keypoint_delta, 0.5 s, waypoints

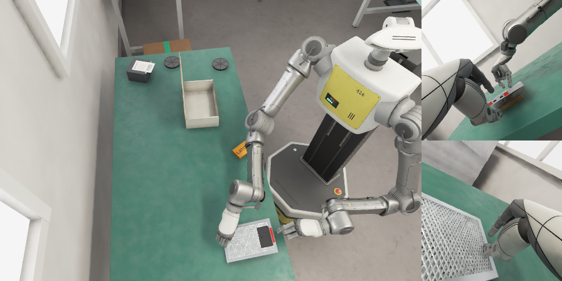R 79 1264 319, -11 96 -25, -39 -28 -88, 8, tips 16 34 134, 17 68 136, 7 47 80, -11 43 71. L 309 1231 348, -70 70 -10, 70 71 11, 22, tips 14 -24 134, 17 -77 136, 6 -47 81, -11 -44 71. Base. Camera 1296, 1 84 54, 100 -1 0

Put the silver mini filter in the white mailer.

R500502500502501503498499495t499496501i500500500m500500500r500500500 L445516491502504500496497499t500500500i500500500m500500500r500500500 B500500500
